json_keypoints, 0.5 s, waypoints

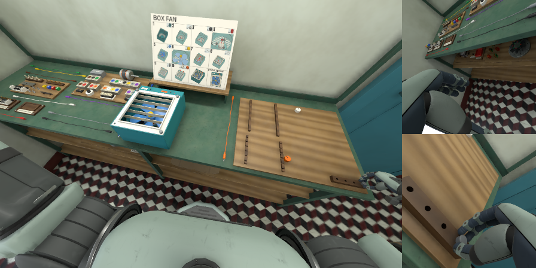R 355 -653 40, 1 0 -100, 100 -7 1, 11, tips 13 29 104, 20 53 106, 6 53 105, -8 34 55. L 141 588 169, 0 0 -100, -63 -78 0, 81, tips 13 10 103, 18 -89 104, 3 -89 105, -11 -90 102. Base. Head 8 57. Camera 121 9 639, 53 8 -84, 14 -99 0
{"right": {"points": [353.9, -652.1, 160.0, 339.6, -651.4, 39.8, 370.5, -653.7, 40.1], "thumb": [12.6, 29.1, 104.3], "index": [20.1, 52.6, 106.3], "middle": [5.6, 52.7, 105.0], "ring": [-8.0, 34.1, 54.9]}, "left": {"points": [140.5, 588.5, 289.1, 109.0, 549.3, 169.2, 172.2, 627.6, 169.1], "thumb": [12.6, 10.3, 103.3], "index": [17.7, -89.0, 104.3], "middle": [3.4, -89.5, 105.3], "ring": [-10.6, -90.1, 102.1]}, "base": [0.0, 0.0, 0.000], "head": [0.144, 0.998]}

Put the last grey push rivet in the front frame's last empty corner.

{"right": {"points": [353.0, -652.5, 166.9, 343.9, -652.0, 46.8, 363.9, -653.5, 47.0], "thumb": [13.5, 35.7, 102.6], "index": [19.4, 46.0, 104.3], "middle": [5.6, 49.6, 104.3], "ring": [-8.0, 34.2, 50.7]}, "left": {"points": [140.9, 588.3, 289.3, 109.4, 549.0, 169.3, 172.6, 627.3, 169.2]}, "base": [0.1, 0.3, 0.000], "head": [0.143, 0.998]}
